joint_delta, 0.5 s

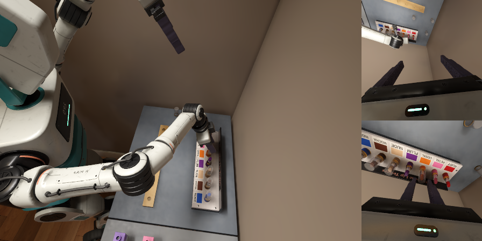R joints 103 16 -113 65 -94 66 -114, 675 -135 114, 41 -10 -91, 23 97 0, 38. L joints 139 -2 -85 36 98 -108 40, 533 39 549, 50 0 -87, 0 100 0, 128. Torso joints 318. Base. Camera 383 -514 858, 21 58 -79, 96 -28 5

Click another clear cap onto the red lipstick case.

R538465508535470451488500 L500498500496500500498500 B500500500
